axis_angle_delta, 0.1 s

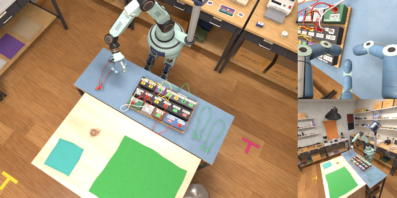R 467 -65 152, 44 58 -68, -20 -68 -71, 24, tips 0 -20 132, 17 10 133, -17 11 132. Base. Camera 1081 503 1626, -34 -18 -92, -52 85 2

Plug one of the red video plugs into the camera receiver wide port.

position: 1.0 -1.7 -0.3; rotation: -0.55 -0.59 0.59 9.3; gripper: 2.4; thumb: 0.0 -0.1 0.0; index: 0.1 0.0 0.0; middle: 0.0 0.0 0.0
